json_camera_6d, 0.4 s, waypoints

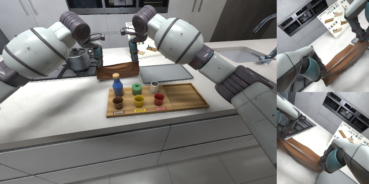R -25 -211 686, 0 74 68, -28 -65 71, 0, tips 19 47 154, 31 58 153, 5 60 155. L -237 -175 670, -1 74 68, 5 68 -73, 0, tips 20 -47 153, 29 -60 154, 6 -61 155. Base. Head 0 42. Camera 1361, 0 -74 -67
{"right": {"position": [-0.025, -0.211, 0.686], "rotation": [-0.961, 0.189, -0.204, -0.278, -0.650, 0.708], "gripper": 0.000, "thumb": [0.019, 0.047, 0.154], "index": [0.031, 0.058, 0.153], "middle": [0.005, 0.060, 0.155]}, "left": {"position": [-0.237, -0.175, 0.670], "rotation": [0.999, -0.029, 0.045, 0.053, 0.677, -0.734], "gripper": 0.000, "thumb": [0.020, -0.047, 0.153], "index": [0.029, -0.060, 0.154], "middle": [0.006, -0.061, 0.155]}, "base": [0.000, 0.000, 0.000], "head": [-0.002, 0.732]}

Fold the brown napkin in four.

{"right": {"position": [-0.016, -0.139, 0.671], "rotation": [-0.960, 0.189, -0.206, -0.280, -0.641, 0.714], "gripper": 0.000, "thumb": [0.025, 0.078, 0.141], "index": [0.028, 0.042, 0.146], "middle": [0.007, 0.051, 0.150]}, "left": {"position": [-0.227, -0.107, 0.657], "rotation": [0.999, -0.030, 0.044, 0.053, 0.670, -0.740], "gripper": 0.000, "thumb": [0.024, -0.077, 0.141], "index": [0.028, -0.042, 0.146], "middle": [0.006, -0.052, 0.149]}, "base": [0.000, 0.000, 0.000], "head": [-0.003, 0.731]}
